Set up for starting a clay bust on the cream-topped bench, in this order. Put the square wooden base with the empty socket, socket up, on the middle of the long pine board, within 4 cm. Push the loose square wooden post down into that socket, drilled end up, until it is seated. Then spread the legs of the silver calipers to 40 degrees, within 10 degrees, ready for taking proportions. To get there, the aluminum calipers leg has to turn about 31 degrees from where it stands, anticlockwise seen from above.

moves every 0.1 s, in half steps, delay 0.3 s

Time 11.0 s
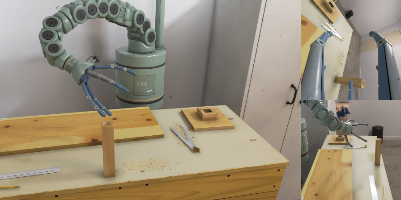C524 R474594471585545474479483404182t500400692i595469692m559581692r441581692l405469692e423528530

hold
R512502508501500503500t500506500i494502500m497495500r503495500l506502500
R529506518501498507500t500512500i489504500m493491500r507491500l511504500
R554508530500498513500t500511500i489503500m493491500r507491500l511503500
R577512543499496520500t500508500i490503500m494491500r506491500l510503500
R591514555500494522500t500505500i490503500m494491500r506491500l510503500
R596516559501494525500t500505500i490503500m494491500r506491500l510503500
R596516559501494525500t500506500i490503500m494491500r506491500l510503500
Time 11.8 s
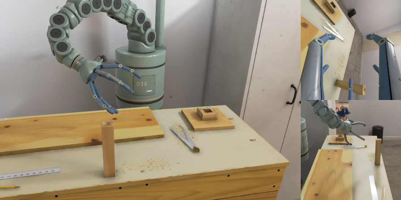C524 R481596475582550474481481404162t500413692i583473692m551571692r449571692l417473692e428522531

R598516558501494525500t500508500i490503500m494491500r506491500l510503500
R597516557501494525500t500508500i490503500m494491500r507491500l511503500e617450514
R597516557501494525500t500509500i496501500m498497500r502497500l504501500
R597516557501494525500t500509500i496501500m498497500r502497500l504501500
R598516558501494525500t500509500i497501500
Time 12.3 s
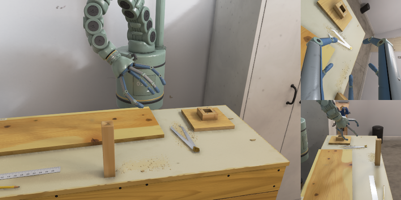C524 R506601491571567477489478403130t500424692i566479692m541556692r459556692l434479692e453504534

R598518558501494525500t500508500i482506499m489485499r511484499l518506499
R598518558501494525500t500499500i499500500m499499500r501499500l501500500e619478530
R598518558502494523500t500501500i499500500m499499500r501499500l501500500
R598518558501494525500t500500499i508497500m505507500r495507500l492497500
R599518561501494525500t500501500
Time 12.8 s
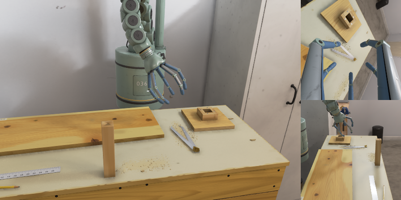C524 R531607507555581480499477403102t500438692i552483691m532545691r468544691l448483691e482495541

R600520559500496522500
R597526557500496522500
R593536556500496522500
R586544548500494522500
R572552539500496522500
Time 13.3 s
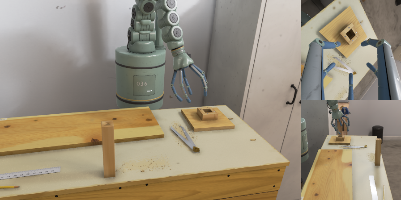C524 R556612522537591483508478403113t500437692i560481691m537551691r463551691l440481691e513491551

R550550530499496520500
R534544521499496515500
R515528510500498509500
R507512503
hold
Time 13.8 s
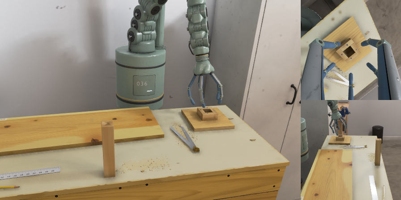C524 R572624532520597484516481403114t500437692i560481691m537551691r463551691l440481691e552502571

hold
hold
R500516500t500502500i499500500m500499500r500499500l501500500
R501534498t500507500i492503500m495493500r505493500l508503500
R501544498t500503500i498501500m499498500r501498500l502501500e505526467
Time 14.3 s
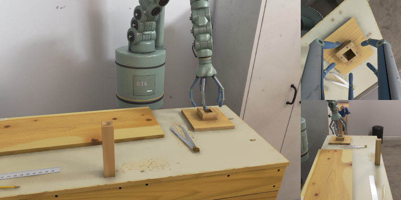C524 R574628534516597484517481403114t500437692i560481691m537551691r463551691l440481691e557507574

R502542496t500507499i490503499m494491499r506491499l510503499e505526467
R501538498t500498500i502499500m501502500r498502500l498499500e502524468
R500532500t500497500e499520469
R500518500e498510481
Re499502493
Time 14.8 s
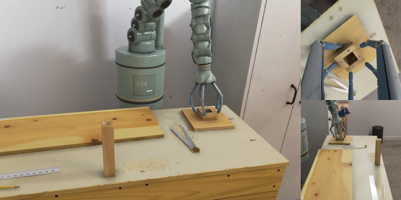C524 R574637533516597484517482403098t500444691i552483691m532544691r468544691l448483691e558511567

R501500498500502500500
R501500498t500503500i497501500m498498500r502498500l503501500
Rt500505500i495502500m497496500r503496500l505502500
hold
Rt500505500i495502500m497496500r503496500l505502500
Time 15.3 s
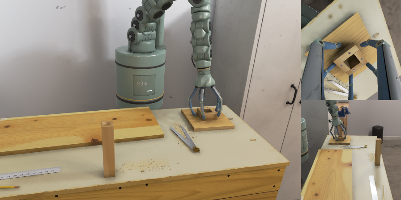C524 R574640533516598485517482403107t500440691i557482691m535549691r465549691l444482691e558514564

Rt500505500i495502500m497496500r503496500l505502500
R500500500t500505500i495502500m500499500r503496500l505502500
Rt500505500i495502500r500501500l505502500
Rt500505500i495502500r499501500l505502500
Rt500505500i495502500l505502500
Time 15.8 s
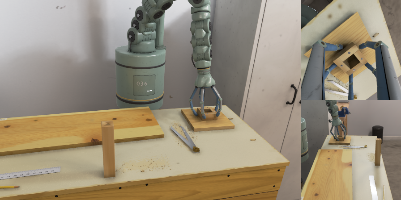C524 R574640533516597484517482403094t500449692i549484691m532544692r468543692l452484691e558514564

Rt500500499i499500500r500499500l501500500
Rt500516497i477507495m485480496r515480496l523507495
Rt500533491i455515485m471460487r529460487l545515485
Rt500546484i439520473m463449477r537449477l560520473
Ri440519474m465451479r535451478l559519474
Rm466453480r534453479
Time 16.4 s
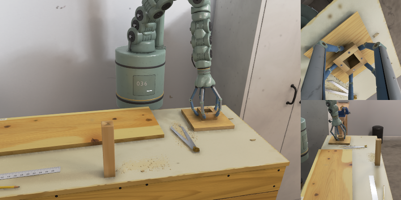C524 R574640533516597484517482403086t500454691i544486691m530541691r470541691l457486691e558514563

Ri440519474m467454480l558518475
Rt500546485i440518474r533454480l558518475
Ri440518474m468454480r532454480l558517475
R503488499498502499500i440517474m468453480r532454480l558517475
R499468497499506497500i440517474m468453480r532453480l558517475
R492444494497514496500i440517474m469454481r531454480l559516475
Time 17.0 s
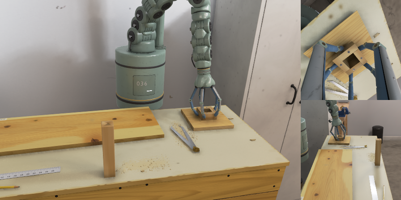C524 R574640534515598485516483403082t500453691i543486691m528539691r472538691l458486691e558514564

R477426489498522499500i440516474m470455481r531454480l559516475
R453430482499526502500i440516474m470455481r530454480l559515475
R424452468499530502500i439515474m471455481r530454480l559515475
R404478459502530501500i439515474m471455481r530454480l559514475e452480466
R397492455502530501500i439514474m471454481r530454480l559514475e446488450
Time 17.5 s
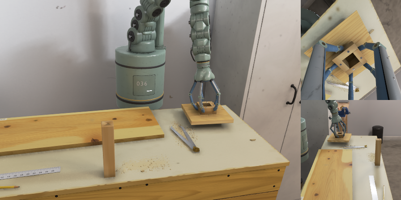C524 R572631532515597483507482402081t500453691i543486691m527538691r473537691l458486691e556508571

R398498453500528500500i439514474m472455481r529454480l559514475e443492444
R400500454500528500500i439514474m472455482r529454481l560513475
R396500453499528502500i439514474m472455482r529454481l560513475
R396500457499528502500i438514474m473455482r528455481l560513475
R396500461499528502500i438513473m473455482r528455481l560513474
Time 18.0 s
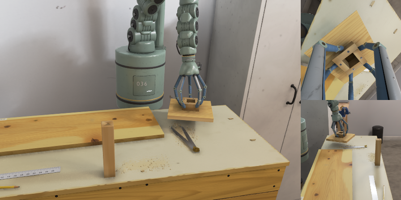C524 R551624523511598481484482403081t500453691i543486691m527538691r473537691l458486691e543501563

R396500463499528502500i438513473m473455482r528455481l560513474
R394498467500528500500i438513473m473455482r527455481l560512474
R392498470502528501500i438513473m474455482r527455481l561512474e441504470
R390498474501530503500i438513473m474456483r527455482l561512474e446506474
R393498478499530502500i437512473m474456483r526455482l561512474e441506474
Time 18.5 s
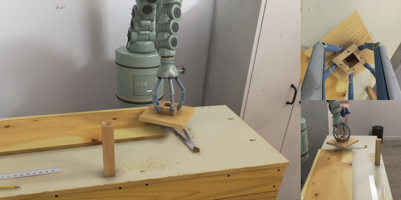C524 R521624511505597478457482411081t500453691i543486691m527538691r473537691l458486691e525500549

R391498481497528501500i437512473m475456483r526456482l561512474e433504477
R390498485499528502500i437512472m475456483r526456482l561511474
R392498490499528502500i437512473m475456484r526456483l561511474
R390496494499530502500i437512473m476456484r525456483l562511474
R387498499500530500500i437512473m476456484r525456483l562511474
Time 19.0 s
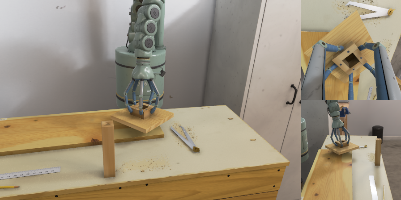C524 R492624504499598478436483425081t500453691i543486691m527538691r473537691l458486691e507501541

R388498502500528500500i436511472m476456484r525456483l562511473
R392498504499528502500i436511472m476457484r524456483l562511473
R390496503499528502500i436511472m477457484r524456483l562510473
R390498503499528502500i436511472m477457485r524457484l562510474e436518494
R389504505499528502500i436511472m477457485r523457484l562510474
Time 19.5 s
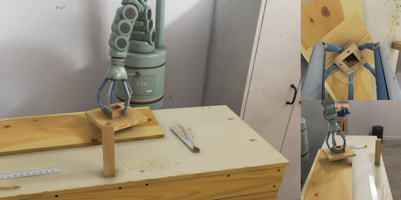C524 R462625503494598480418484444081t500453691i543486691m527538691r473537691l458486691e488503537

R403514503499524502500i436510472m478457485r523457484l563510473
R422524500500522500500i435510471m478457485r523457484l563510473
R442530497500520500500i435510471m478457485r523457484l563509473
R461528494497516501500i435510471m479457485r522457484l563509472
R477522498497510501500i435510472m479458486r522457485l563509473
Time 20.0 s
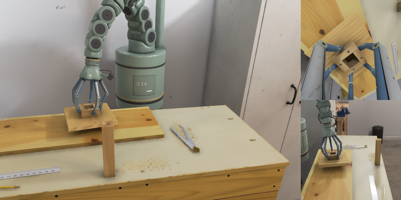C524 R434626504488598483408483466081t500453691i543486691m527538691r473538691l458486691e470508535

R492510498i435510472m479458486r522458485l563509473
Ri435509471m479458486r521458485l564509473
R503496499499500502500i434509471m480458486r521458485l564509473
Ri434509471m480458486r521458485l564508472
Ri435509471m480458486r520458485l564508472
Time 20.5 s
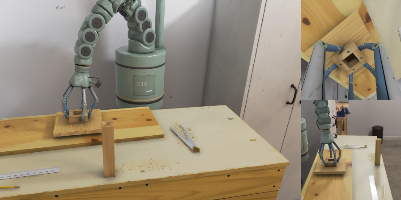C524 R424633504487598484404483477081t500453691i543486691m527538691r473538691l458486691e461514534

R500504500501500498500i435508471m481458486r520458485l564508472
R500512500i435508471m481458486r520458486l564508472
R500514500504500497500i435508471m481458486r520458486l564508472
R501514498t500536490i451512482m484470491r517469491l549512482
R500508500t500513498i482502497m495489498r505489498l518502497
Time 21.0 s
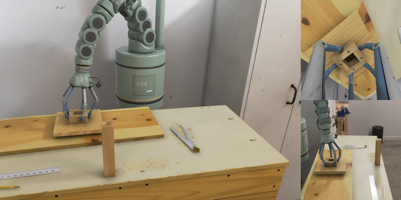C524 R424633504486598484404483477081t500453691i543486691m527538691r473538691l458487691e462514534

Rt500499500i501500500m500501500r500501500l499500500
Rt500499500
Rt500499500i501500500m501501500r499501500l499500500
Rt500499500i501500500m501501500r499501500l499500500
Rt500496500i505498500m503504500r497504500l494498500
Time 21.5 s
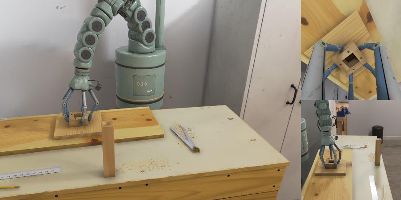C524 R424636503487598485404484477084t500451691i544486691m528539691r472539691l457486691e460517533

R500502500t500489500i512496500m507509500r493509500l487496500
Rt500492500i510497500m505507500r495507500l489496500
Ri505498500l494498500
hold
Rm500500501l498499501
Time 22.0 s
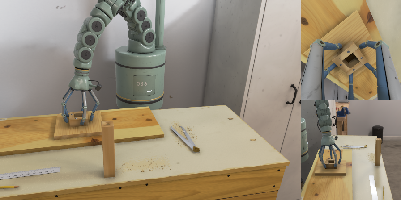C524 R424636503488598485404484477098t500444691i551483691m532545691r468544691l449484691e460517533

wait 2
R500482500
R500460500t500503500i497501500m498498499r502497500l502501500
R501434498497500501500t500509501i492503501m495493500r505493501l509503500
R502414496496500500500t500512500i488504500m493490500r507490500l511504500
R508404488496500500500t500512500i489504500m493490500r507490500l511504500e537442524
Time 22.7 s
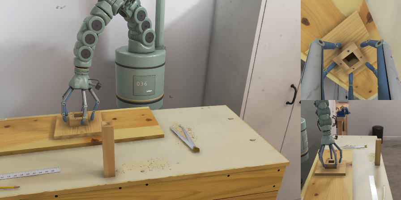C524 R424635504488598486404485477106t500440691i556482691m535548692r465548691l444482692e461516533

R515400478495500502500t500506499i492503499m495493499r505493499l508503499e544444523
R524408465492502503500t500519496i474509494m484477494r516477494l527509494e547456518
R531416453491502500500t500501500i498501500m499499500r501499500l502501500
R537430440493500501500i506498502m504505502l494498502
R545444429493500501500t500492502r492511503
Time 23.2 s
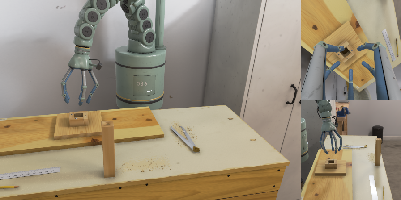C524 R426610500486597480404482478073t500456691i540487691m525534691r475534691l460487691e469502539

R551460420491500500500
R555470418491500500500
R556478416491500500500e513500477
R556482411491500500500
R557484410491500500500
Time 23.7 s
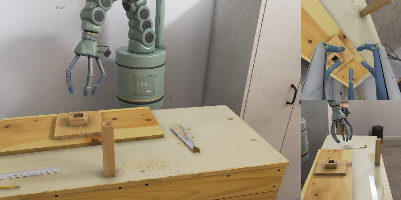C524 R438595482484595474404479481073t500457691i541487692m525535691r475535691l460487692e479496539

R556484411491500500500e493510468
R559490413491500500500e490516460
R557496414492500498500
R552496419491500500500
R549500426491500500500
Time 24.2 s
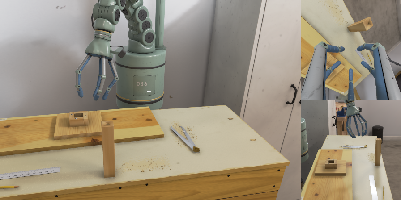C524 R453589459483593468404476483074t500457691i541487692m525535692r475535691l460487692e480498532

R547506429491500500500
R542508436
R531510448494500499500
R524510465
R512502484
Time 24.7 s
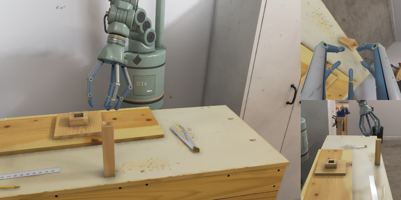C524 R465589441482591464404475485074t500457691i541487692m525535692r475535691l460487692e478508521

hold
R498502499499500502500
hold
hold
R498514495i499500500m500499500l501500500
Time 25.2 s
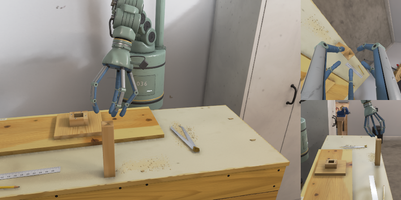C524 R470591432482590461404475485074t500457691i541487692m525535692r475535691l460487692e479514514

R498528490t500511498i484505497m490487497r509487497l516505497
R499544488t500502500i498501500m499498500r501498500l503501500
R498550490t500507499i490503498m494492498r506492498l510503498
R500552496498500499500t500497501i506498501m503505501r497504501l494498501e496532494
R502548496t500500501i501500501m501501501r500500501l498499501
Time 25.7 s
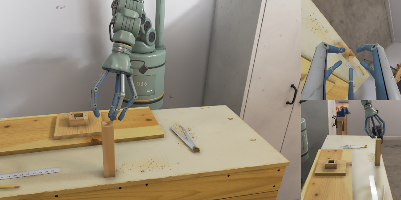C524 R469595431482590461405474485058t500463690i532490690m520527690r479528690l468490690e479517513

R501538498t500500501i503499501
R500526500
R500514500
hold
hold
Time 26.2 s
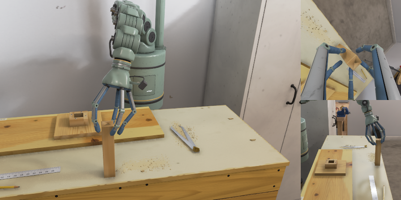C524 R469606430482590461404474485061t500463691i535489691m522530691r479529691l465489692e479524511

Rt500503500i498501500m498498500r501498500l503501500
Rt500505500i496501500m497496500r503496500l505502500
Rt500505500i496501500m497496500l505502500
Rt500505500i496501500m497496500r503496500l505502500
Rt500505500i496501500m497496500r503496500l505502500
Rt500505500i496501500m497496500l505502500
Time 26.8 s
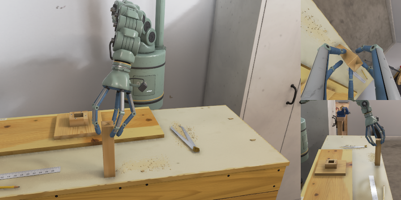C524 R469608430482590461404474486054t500467691i532489691m520527691r480527691l468490692e479525512

Rt500505500i496501500m497496500r503496500l505502500
Rt500499500i496501500m500500499r500500501l501500500
Rt500502499i499500500m499498499r501499500l502501499
Rt500518494i479507492m486480492r514481492l523508491
Rt500534486i459513480m473463480r527463479l544514479
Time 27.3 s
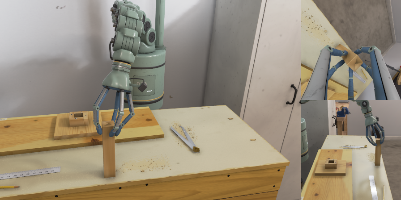C524 R469608430482590461404474486043t500473692i527491691m517523692r484522692l475492692e479525512

Rt500545478i445518468m466453468r534453467l556518467
Rm468455470r532456469
Rm470458472r530458471
Ri446517469m473462475r528461473l554516468
Ri446516469m473462475r528460473l554516468
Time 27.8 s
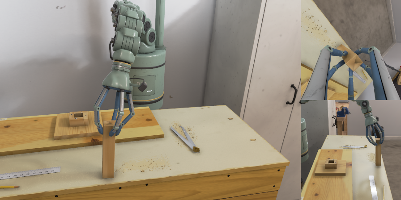C524 R469608430482590461404475485035t500473691i524492691m513518690r487518690l478493691e479525511

Ri446516468m473461475r528460473l554515467
Ri446515468m474461475r527460473l554515468
R498490499t500546477i446515468m474461475r527460473l554514468
R496470505i446514468m474461475r527460473l554514467
R491446514i446514469m475461476r526460474l554513468
R485428526i445513469m475461476r526460474l555513468e492446527
R478426541i445513468m475461476r526460473l555512467
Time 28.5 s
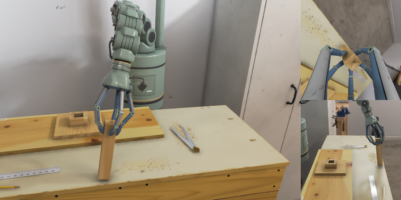C524 R469607430482590461404475485032t500472691i524492690m512516689r488516689l478493691e479524511

R471440560501498498500i445513468m476461476r526460474l555512467
R463456573t500547477i445512468m476461477r525460474l555512467
R459474576501498498500i445512468m476461477r525460474l555512467
R459486576i445512468m477462477r525460474l555512467
R457490579503500499500i444512468m477462478r524460475l556511467
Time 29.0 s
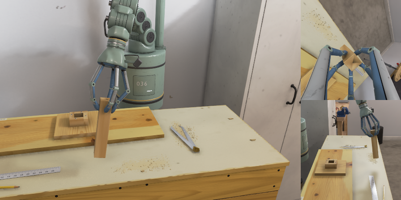C524 R464590440482590460404475485032t500472691i524492690m512516689r488516689l478493691e478509521

R456486583i444512468m477462478r524460475l556511467
R455484589i444512467m478462478r524460475l556511466
R452486595503500499500t500547476i444511467m478462478r523460475l556511466
R452486597503498499500i444511467m478463479r523461476l556510466e500462542
R453488597i443511467m479463479r523461476l556510466
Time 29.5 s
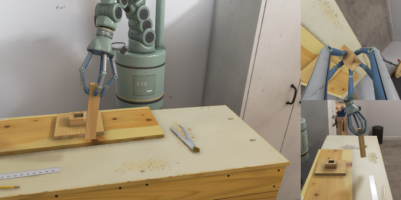C524 R451586462483590460404475484032t500472691i524492690m512516689r488516689l478493691e486497536

R453488597i443511467m479463480r523461476l557510466
R454496596503498499500i443511467m479463480r522461477l557510466
R458500584i443510466m480463480r522461477l557510466
R467506569i443510466m480463480r522461477l557509465
R475512557i443510466m481464481r521461477l557509465
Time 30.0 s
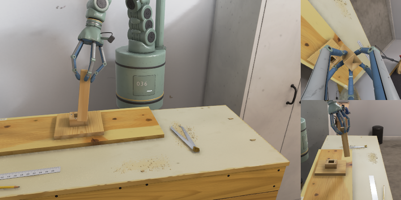C524 R438582487484590459404476483033t500472691i524492690m512516689r488516689l478493691e484486548

R475516548i442510466m481464481r521461477l557509465e472496517
R477516544503500499500i442510466m481464482r521462478l558509466e473498516
R482516538i442510466m482464482r520462478l558509465
R491512524t500548476i442509466m482464482r520462478l558508465
R495506511i442509465m482464482r520462478l558508464
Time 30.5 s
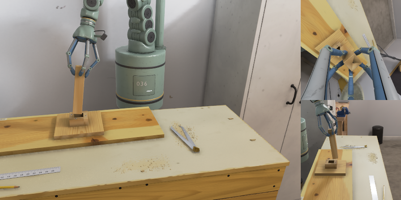C524 R429584503485590459404476483033t500472691i524492690m512516689r488516689l478493691e475480558

R499500502i442509465m482465482r520462478l558508464
Ri441509465m483465483r519462479l558508465
Rt500548475i441509465m483465483r519462479l559508464
R500500500500498500500i441509465m484465483r519462479l559507464
R500508500501496498500i441508464m484465483r518463479l559507464
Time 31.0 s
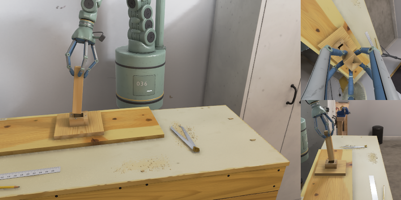C524 R427586508485590460404477483033t500472691i524492690m512516689r488516689l478493691e470479561

R500514500503494499500i441508465m484465484r518463480l559507464
R500514500i441508464m485466484r518463480l559507464
R500510500500498500500i440508464m485466484r518463480l559507464
R501508503i440508465m485466485r517463481l559506464
R500506504i441507465m486466485r517463481l560506464
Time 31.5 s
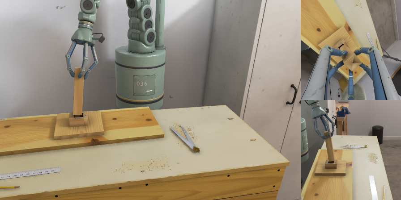C524 R427588508487591461405477479033t500472691i524492690m512516689r488516690l478493691e469480560

R504504506i441507465m486466485r517463481l560506464
R506502510i440507464m486466485r516463481l560506463
R508502511i440507464m486466485r516463481l560506463
R508502511i441507465m487466485r516463481l560506463
R506502510i441507465m487466485r516463481l560506463
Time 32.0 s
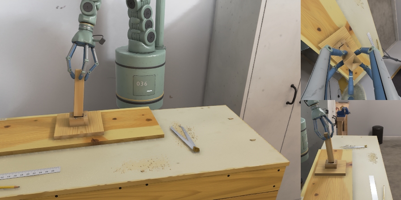C524 R427590509487591460405477479033t500472691i524492690m512516689r488517690l479493691e467480561

R505502509i441508464m487466485r515463481l560506463
R501504503503500499500i441508465m488466486r515463481l560506464
R496506494505500498500i442507466m488466485r515463481l559506463
R488506483509500495500t500548474i442507467m488466486r515463481l559506463
R486510478511500492500i442507466m489466486r515463481l559506463
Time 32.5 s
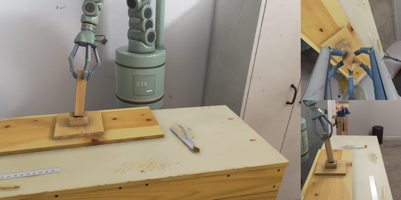C524 R429591512487591460405477479033t500473691i524492690m512516689r488517690l479493691e467479563

R485512475512498493500i442507466m489466486r514462481l559506463
R485512475512498493500i442507467m489466486r514462481l559506464
R484514477511500492500i442507467m488466486r514462481l559506464
R487520481508500493500i442507467m489466486r514462482l559506464
R492520485504498495500i442507467m489466486r513462482l559506464
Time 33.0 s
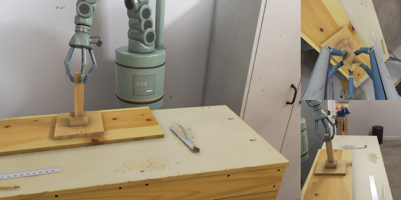C524 R426593507491595469404484477033t500473691i524492690m512517689r488517690l479493690e467484554

R495516491503498499500i442507467m489466486r513462482l559506464
R498518495i442507467m489466486r513462482l559506465
R498520499498500499500t500549474i442507467m489466485r513462481l558506465
R500518500i442507467m489466485r513462481l557506466
R500522500i442507467m489466486r512462482l557505467
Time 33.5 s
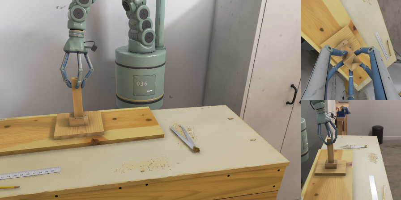C524 R424598504495597475403489476033t500473691i524492690m512517690r488517690l479493690e463490547

Rt500545478i446517469m469458469r531458469l553517468
hold
R500514500
R502504501
R502498501
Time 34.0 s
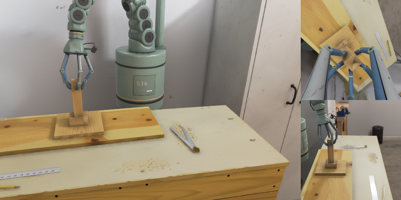C524 R424599504495597475403489476033t500473691i524492690m512516689r488516689l479493689e462491546

R502492501
R501492503
hold
R500496500m471460471r530459471
hold
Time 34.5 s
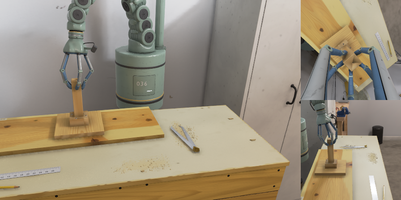C524 R424599504496597475403490476032t500472691i524492690m511515689r489516689l479493690e461490547

hold
R498500499
R498504499t500536485i458513479m477468480r523468480l543514478
R500504500t500513496i485505495m492488495r508488495l516505495
Rt500499500i500500501m500500501r500500501l499500500
Rt500499500i501500500m500501500r500501500
Rt500499500i501500500m501501500r499501500l498499500
